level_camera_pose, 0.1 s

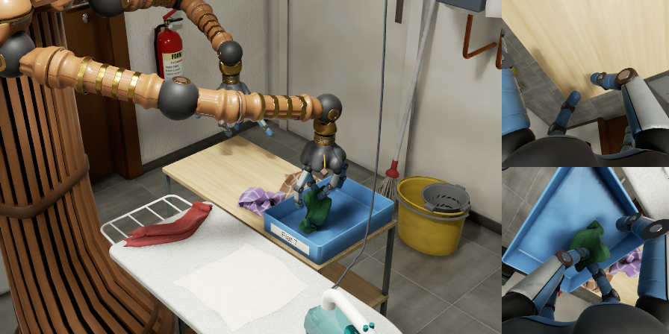R 179 1128 1713, -3 100 4, -66 -5 75, 4, tips 0 -3 178, 80 0 179, -6 20 176, -80 0 179. L -86 1145 2161, 0 100 0, -50 0 -87, 34, tips 0 27 179, 146 0 157, 0 -27 179, -146 0 158. Base. Camera 2124, -1 52 86, 100 2 0
R545782678497600504434495575004t500500500i500500500m500500500r500500500 L479786790500600500450500413034t500500500i500500500m500500500r500500500 B500500500

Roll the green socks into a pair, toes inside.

R545781678497600504434495575000t500523483m507471481 L478786790500600500450500413034
